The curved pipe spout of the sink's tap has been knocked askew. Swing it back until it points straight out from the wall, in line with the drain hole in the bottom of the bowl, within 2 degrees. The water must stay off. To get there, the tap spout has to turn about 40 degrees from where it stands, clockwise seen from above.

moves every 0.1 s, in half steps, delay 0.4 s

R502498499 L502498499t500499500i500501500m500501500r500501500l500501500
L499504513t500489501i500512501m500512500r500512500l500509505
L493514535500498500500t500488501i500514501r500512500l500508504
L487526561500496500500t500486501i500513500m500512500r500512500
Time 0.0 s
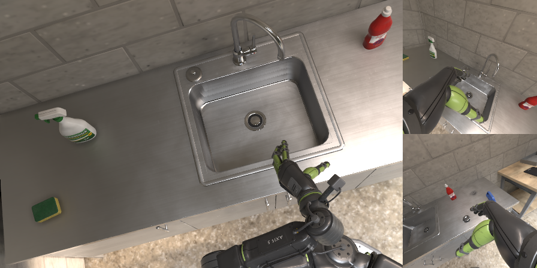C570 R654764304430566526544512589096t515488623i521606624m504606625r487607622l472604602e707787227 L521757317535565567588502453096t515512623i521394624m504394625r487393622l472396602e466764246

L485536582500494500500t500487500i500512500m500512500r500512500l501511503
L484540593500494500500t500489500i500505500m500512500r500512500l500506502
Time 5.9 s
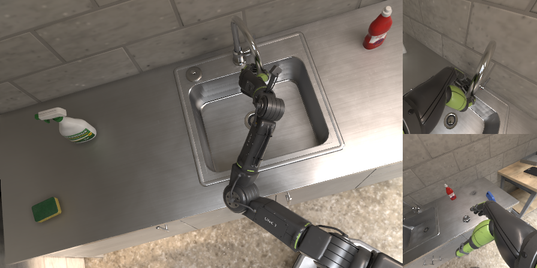C570 R655764304430566526544512589096t515488623i521606624m504606625r487607622l472604602e707787226 L493800400535568565588499453017t512468623i521437625m504435625r488440622l472438609e478817298

hold
hold
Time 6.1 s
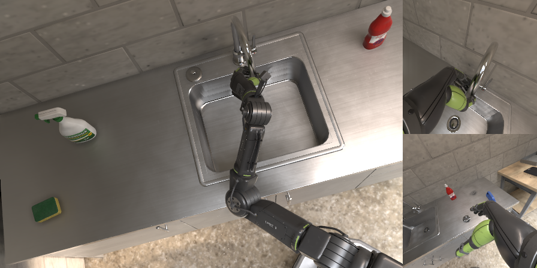C570 R654764304430566526544512589096t515488623i521606624m504606625r487607622l472604602e707787226 L488800398539567563585499448017t513468623i521437625m504435625r488440622l472438609e478819297

Lt503484494m501507497
hold
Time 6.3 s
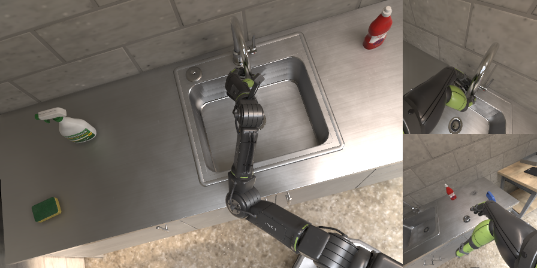C570 R654764304430566526544512589096t515488623i521606624m504606625r487607622l472604602e707787226 L486800398540568562584500446017t515468623i521437625m504435625r488440622l472438609e478819297

L504492495
L506492495502498499500
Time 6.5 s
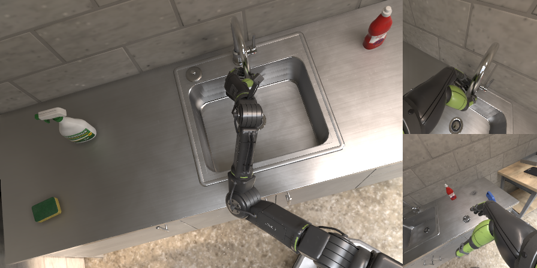C570 R654764304430566526544512589096t515488623i521606624m504606625r487607622l472604602e707787226 L486800398539568562584500446016t517467624i521437625m504435625r488440622l472438609e478819297

L506492495
L506492495500498500500
Lt502485495
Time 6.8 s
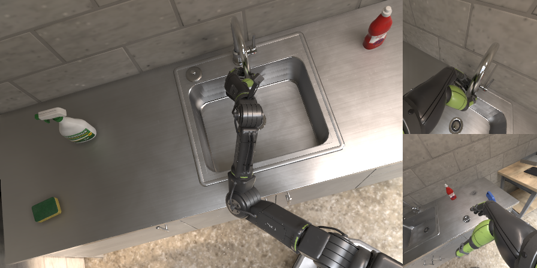C570 R654764304430566526544512589096t515488623i521606624m504606625r487607622l472604602e707787226 L486800398539568562585500447016t516467623i521437625m504435625r488440622l472438609e478819297

hold
hold
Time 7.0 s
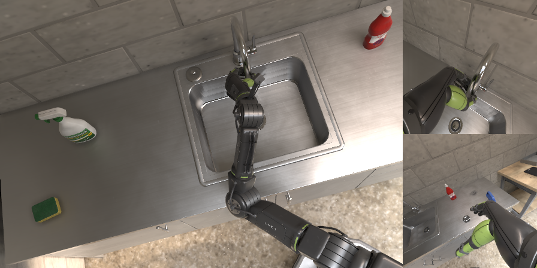C570 R654764304430566526544512589096t515488623i521606624m504606625r487607622l472604602e707787226 L487800398539567563585500447016t516467623i521437625m504435625r488440622l472438609e478819297

L501490494t501491497i500507498m500505498
L501488494t500498500i500501500m500501500
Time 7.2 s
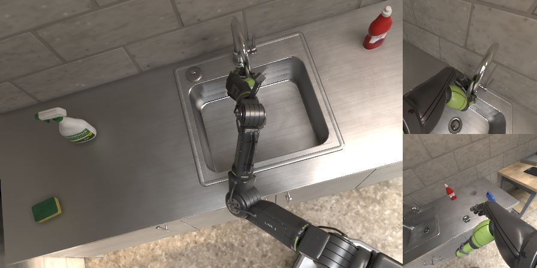C570 R654764304430566526544512589096t515488623i521606624m504606625r487607622l472604602e707787226 L487800398539568563585500448016t516467623i521437625m504435625r488440622l472438609e478819297

L500486493t500502500i500498500m500498500r500498500l500498500
L500488493t501503500i500496500m500496500r500496500l500496500
L499492491t500509500i500492500m500492500r500488500l500488500
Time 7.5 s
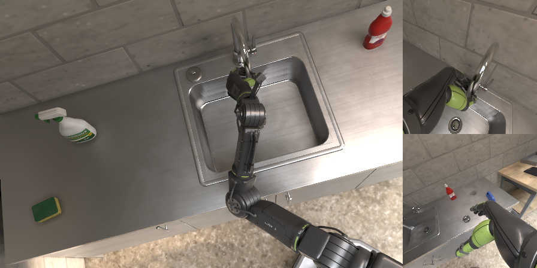C570 R654764304430566526544512589096t515488623i521606624m504606625r487607622l472604602e707787226 L487800398539568563585500448017t516467623i521437625m504435625r488440622l472438609e478819297

L493494487t500521500i500480499m500483500r500477500l499480501
L484490475i499481499m500486500l499481500
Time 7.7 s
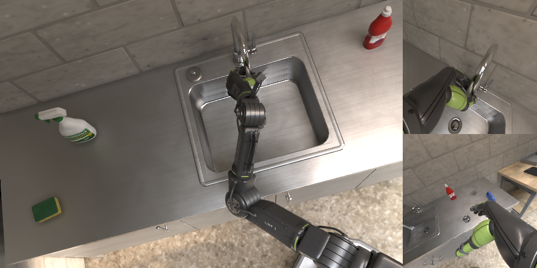C570 R654764304430566526544512589096t515488623i521606624m504606625r487607622l472604602e707787226 L487798398539567563585500448019t516469624i521435626m504433625r488439622l472438609e478818298

L475482459t499513500i500489500l501488499
L465472441i500499500
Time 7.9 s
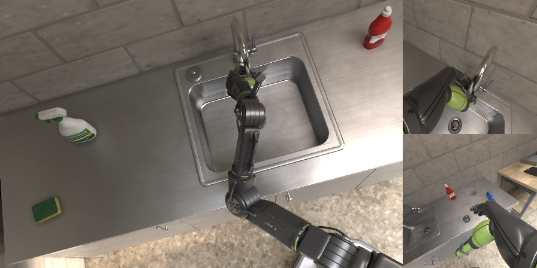C570 R654764304430566526544512589096t515488623i521606624m504606625r487607622l472604602e707787226 L487798398539567563585500448023t516470624i521432625m504431625r488437622l472435609e478818298

L458466429
L455466424
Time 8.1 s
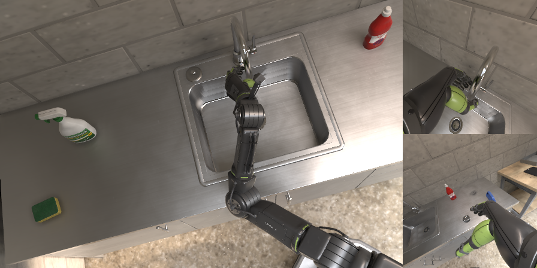C570 R654764304430566526544512589096t515488623i521606624m504606625r487607622l472604602e707787226 L486797396539567563585500448047t516482624i521420625m504421625r487422622l471421610e478818298

L457468430
L466472443e494500492
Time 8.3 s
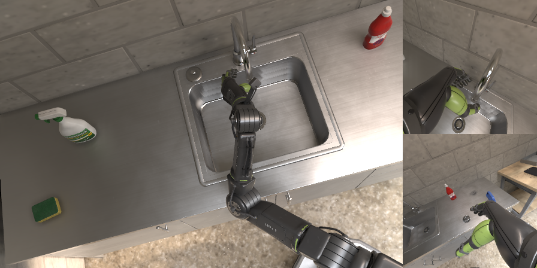C570 R654764304430566526544512589096t515488623i521606624m504606625r487607622l472604602e707787226 L482794389539567563585500448060t515490624i521414625m504416625r487415622l472414609e479821296

L476480456
L487488475
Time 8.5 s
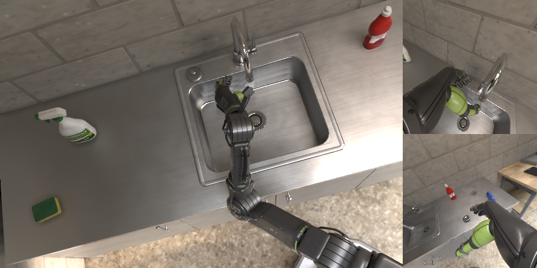C570 R654764304430566526544512589096t515488623i521606624m504606625r487607622l472604602e707787226 L478791383539567563585500448060t515491624i521415625m504416625r487415622l472414609e479822296

hold
hold
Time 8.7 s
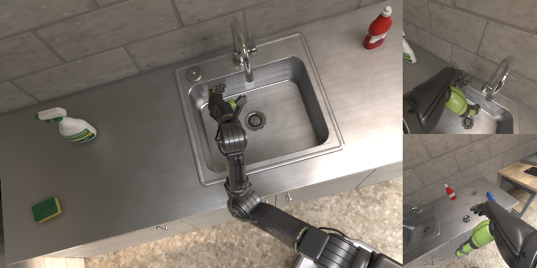C570 R654764304430566526544512589096t515488623i521606624m504606625r487607622l472604602e707787226 L474788376539567563585500448060t515491624i521416625m504416625r487415622l472414609e479823295

hold
hold
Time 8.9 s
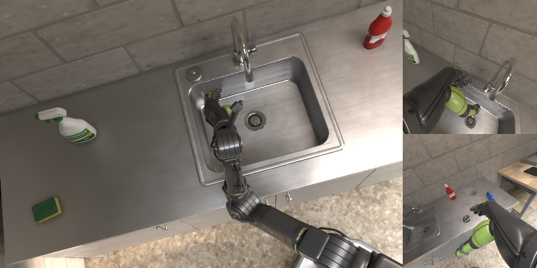C570 R654764304430566526544512589096t515488623i521606624m504606625r487607622l472604602e707787227 L471786372539567563585499447060t515491624i521416625m504416625r487415622l472414609e478823294

hold
hold
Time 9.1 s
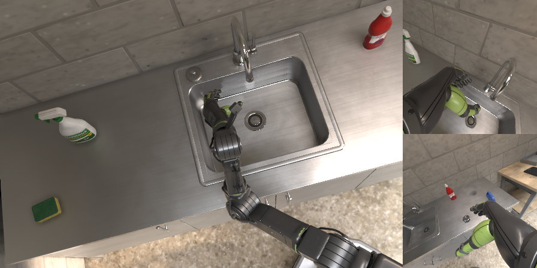C570 R654764304430566526544512589096t515488623i521606624m504606625r487607622l472604602e707787227 L471786372539567563585499447060t515491624i521416625m504416625r487415622l472414609e478823294

hold
hold
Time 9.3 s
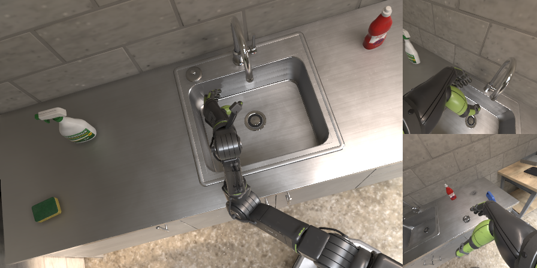C570 R654764304430566526544512589096t515488623i521606624m504606625r487607622l472604602e707787227 L471786372539567562585499447060t515491624i521416625m504416625r487415622l472414609e478823294

hold
hold
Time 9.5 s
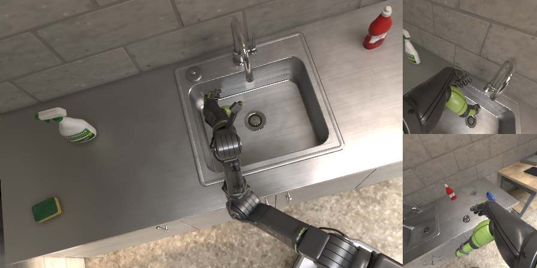C570 R654764304430566526544512589096t515488623i521606624m504606625r487607622l472604602e707787227 L471786372539567562585499447060t515491624i521416625m504416625r487415622l472414609e478823294

hold
hold
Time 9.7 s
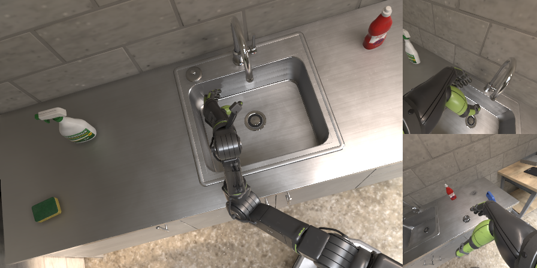C570 R654764304430566526544512589096t515488623i521606624m504606625r487607622l472604602e707787227 L471786372539568562585499447060t515491624i521416625m504416625r487415622l472414609e478823294

hold
